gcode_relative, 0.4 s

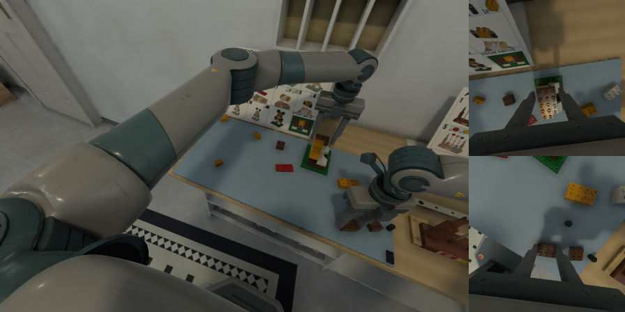R 465 -172 31, 0 1 -100, 42 -91 -1, 46. L 726 -37 93, 0 0 -100, 0 -100 0, 60. Camera 126 32 575, 59 29 -75, 43 -90 0

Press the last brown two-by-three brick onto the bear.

T1 G91 G1 X41.5 Y29.1 Z30.9 A-0.3 B-0.1 C-5.4 S36.4
T2 G91 G1 X0.2 Y2.8 Z17.8 A0.0 B0.0 C0.5 S60.4
